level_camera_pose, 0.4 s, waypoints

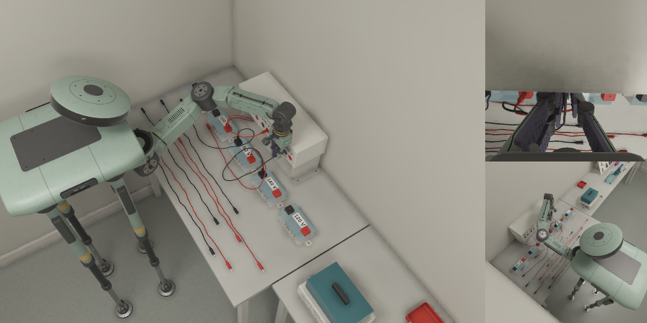R 141 1498 1078, -4 100 -2, 54 0 -84, 10. Base. Camera 1669, 0 82 57, 100 0 0
R535874519496600498554500416010 B500500500

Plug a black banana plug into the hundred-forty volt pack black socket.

R538875521496600498554500416001
